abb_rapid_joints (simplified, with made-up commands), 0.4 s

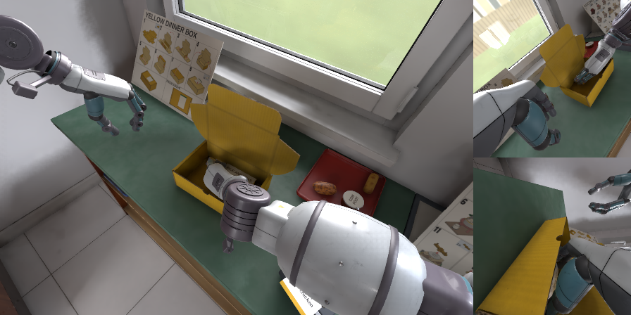R joints 110 27 -99 97 22 -47 17, 858 56 807, 67 -25 -70, 37 93 2, 98, tips 20 -1 154, 29 120 155, 6 115 155. L joints 92 53 -45 85 83 -73 -21, 841 356 944, 0 0 -100, -73 68 0, 30, tips 21 -33 153, 30 -83 155, 6 -83 155. Torso joints 370. Base. Camera 487 -17 1347, 64 12 -76, 26 -97 6
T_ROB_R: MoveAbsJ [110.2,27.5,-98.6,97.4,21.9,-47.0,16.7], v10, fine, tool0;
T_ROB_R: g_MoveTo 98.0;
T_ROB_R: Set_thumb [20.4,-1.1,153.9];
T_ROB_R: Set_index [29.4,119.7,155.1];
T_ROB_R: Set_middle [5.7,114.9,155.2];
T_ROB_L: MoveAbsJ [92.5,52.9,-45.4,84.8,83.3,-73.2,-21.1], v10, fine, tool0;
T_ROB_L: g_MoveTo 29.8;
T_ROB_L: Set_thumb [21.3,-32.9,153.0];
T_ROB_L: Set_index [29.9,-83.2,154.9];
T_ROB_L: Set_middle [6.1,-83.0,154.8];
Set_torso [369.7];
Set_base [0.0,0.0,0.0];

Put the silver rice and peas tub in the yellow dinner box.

T_ROB_R: MoveAbsJ [109.6,27.4,-98.5,97.0,21.4,-46.7,16.8], v20, fine, tool0;
T_ROB_R: g_MoveTo 83.3;
T_ROB_R: Set_thumb [20.5,11.7,155.7];
T_ROB_R: Set_index [28.5,107.7,156.5];
T_ROB_R: Set_middle [5.8,115.6,155.2];
T_ROB_L: MoveAbsJ [92.5,52.9,-45.5,84.8,83.3,-73.2,-21.1], v10, fine, tool0;
T_ROB_L: Set_thumb [21.3,-33.1,153.0];
T_ROB_L: Set_index [29.9,-83.6,154.9];
T_ROB_L: Set_middle [6.1,-83.1,154.8];
Set_base [-0.1,0.1,0.0];
